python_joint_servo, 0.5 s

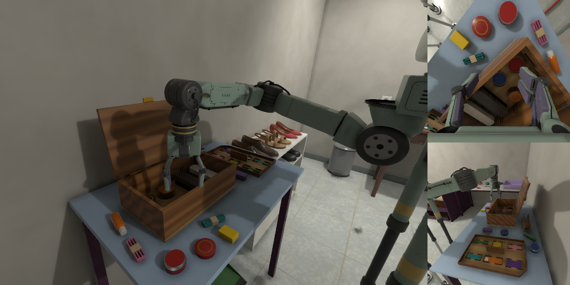R joints 4 103 -85 91 -78 94 -49, 630 367 144, 1 0 -100, 68 73 1, 79. Torso joints 616. Base. Camera 263 700 456, 58 -73 -36, -77 -63 3
arm.servo_j([0.070, 1.790, -1.492, 1.586, -1.363, 1.644, -0.862])
arm.gripper.move(0.079)
torso.move(0.616)
base.move(0.000, 0.000, 0.000)

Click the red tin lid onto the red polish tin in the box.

arm.servo_j([-0.018, 1.764, -1.539, 1.793, -1.379, 1.555, -0.342])
torso.move(0.615)
